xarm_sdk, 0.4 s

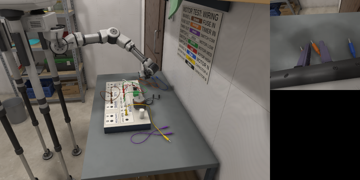R 789 130 40, -22 77 -59, 96 28 1, 24. Base. Camera 595 -1120 636, 9 86 -50, 99 -11 -1
arm.set_servo_cartesian([788.6, 130.3, 40.0, 178.9, -53.6, 107.4])
arm.set_gripper_position(182)
base.move(0.0, 0.0, 0.0)

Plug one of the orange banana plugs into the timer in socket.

arm.set_servo_cartesian([786.3, 135.9, 17.6, 178.9, -53.6, 107.9])
base.move(-0.1, -0.2, 0.0)
